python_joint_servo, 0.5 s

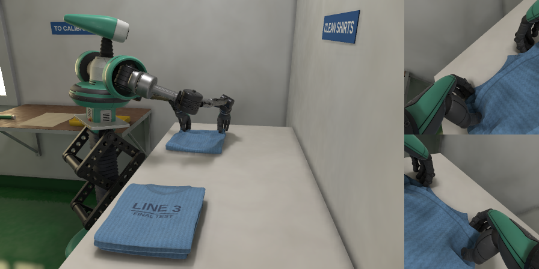R joints 67 45 -71 70 92 -58 -34, 580 -224 24, -14 -4 -99, 63 77 -11, 53, tips 15 13 124, 21 81 125, 4 81 125, -12 81 122, -28 83 110. L joints 62 7 -82 90 27 -101 114, 450 -71 19, -5 -14 -99, -81 -58 12, 47, tips 15 -16 125, 21 -77 126, 4 -78 125, -12 -78 122, -28 -80 109. Torso joints 265. Base. Camera -531 -1499 589, 58 75 -32, 79 -61 0
right.servo_j([1.173, 0.778, -1.234, 1.213, 1.612, -1.005, -0.586])
right.gripper.move(0.053)
right.move_thumb(0.015, 0.013, 0.124)
right.move_index(0.021, 0.081, 0.125)
right.move_middle(0.004, 0.081, 0.125)
right.move_ring(-0.012, 0.081, 0.122)
right.move_little(-0.028, 0.083, 0.110)
left.servo_j([1.083, 0.123, -1.434, 1.574, 0.475, -1.764, 1.991])
left.gripper.move(0.047)
left.move_thumb(0.015, -0.016, 0.125)
left.move_index(0.021, -0.077, 0.126)
left.move_middle(0.004, -0.078, 0.125)
left.move_ring(-0.012, -0.078, 0.122)
left.move_little(-0.028, -0.080, 0.109)
torso.move(0.265)
base.move(0.000, 0.000, 0.000)

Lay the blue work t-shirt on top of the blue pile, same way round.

right.servo_j([1.165, 0.771, -1.234, 1.201, 1.612, -0.997, -0.595])
right.move_little(-0.027, 0.083, 0.109)
left.servo_j([1.078, 0.122, -1.436, 1.565, 0.476, -1.757, 1.989])
left.gripper.move(0.048)
left.move_thumb(0.015, -0.016, 0.124)
left.move_index(0.020, -0.078, 0.126)
left.move_little(-0.027, -0.080, 0.109)
